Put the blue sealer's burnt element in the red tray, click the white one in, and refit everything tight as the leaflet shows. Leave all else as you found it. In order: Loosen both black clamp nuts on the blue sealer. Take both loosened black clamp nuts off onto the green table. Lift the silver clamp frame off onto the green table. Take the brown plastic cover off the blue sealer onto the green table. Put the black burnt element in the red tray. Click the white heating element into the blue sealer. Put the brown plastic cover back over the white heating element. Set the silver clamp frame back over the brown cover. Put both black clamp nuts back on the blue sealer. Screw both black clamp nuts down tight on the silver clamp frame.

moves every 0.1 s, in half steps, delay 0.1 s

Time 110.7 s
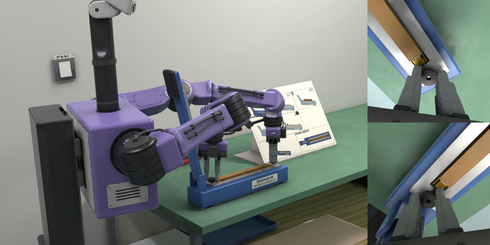C514 R516664690494600495596505474023e527587611 L574663730500600500537500593023e492596714

R500500500489650493500e496494502 L500500500500648500500
R500500500489650493500 L500500500500648500500e497514508
R500500500489648493500 L500500500500650500500
R500500500489648491500 L500500500500650500500
R500500498487650493500 L500500500500650498500
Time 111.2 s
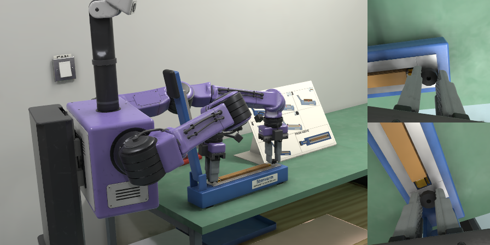C514 R516664690493600496529498404022e527586611 L574663730500600500598500519023e492598715

R500500498487650493500 L500500500500650498500
R500500498487650493500 L500500500500650500500
R500500498487648493500 L500500500500650500500
R500500498488640495500 L500500500500640500500
R500500498492600497500 L500500500500600500500
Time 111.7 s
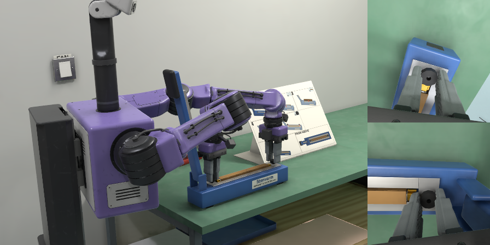C514 R516664690494600496420493441022e527586611 L574663730500600500550500413023e491599716

hold
R500500498498518500500
hold
hold
hold
